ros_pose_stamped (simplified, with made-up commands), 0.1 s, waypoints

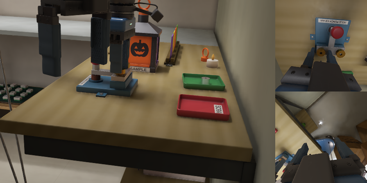R 570 -80 158, 0 0 -100, 0 -100 0, 94. L 426 226 72, 0 -1 -100, -31 95 -1, 42. Camera 933 -463 280, -52 80 -31, 83 56 5
right_pose: {position: {x: 0.5698, y: -0.0795, z: 0.1575}, orientation: {x: 1.000, y: 0.000, z: 0.000, w: 0.000}}
right_gripper: {position: 0.0940}
left_pose: {position: {x: 0.4260, y: 0.2259, z: 0.0716}, orientation: {x: -0.158, y: 0.987, z: -0.003, w: 0.001}}
left_gripper: {position: 0.0424}

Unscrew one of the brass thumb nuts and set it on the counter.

right_pose: {position: {x: 0.5704, y: -0.0792, z: 0.1578}, orientation: {x: 1.000, y: 0.000, z: 0.000, w: 0.000}}
left_pose: {position: {x: 0.4261, y: 0.2260, z: 0.0638}, orientation: {x: -0.157, y: 0.988, z: -0.003, w: 0.001}}
